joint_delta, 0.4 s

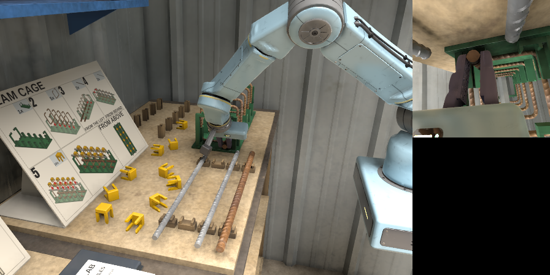R joints -34 53 -43 104 -6 40 80, 572 -48 49, 0 -50 -87, 100 -1 0, 15. Torso joints 544. Base. Camera 376 880 468, 24 -89 -39, -97 -26 0

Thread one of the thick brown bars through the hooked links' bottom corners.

R500501501500501499501515
